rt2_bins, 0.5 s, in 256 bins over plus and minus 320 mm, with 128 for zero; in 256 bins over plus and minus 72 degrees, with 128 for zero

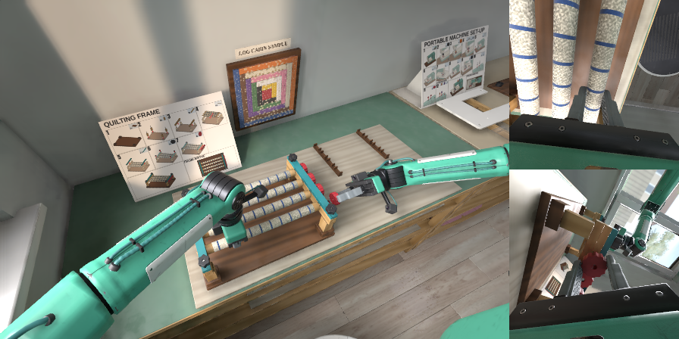R 450 -320 116, 33 94 -2, -54 20 82, 38. L 561 -15 118, -1 0 -100, -94 34 1, 24. Base. Camera 296 112 709, 52 -42 -75, -67 -74 -5

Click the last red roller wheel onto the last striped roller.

0 129 131 128 129 128 128 190 128 128 128 128 128 128 255 128 128 128
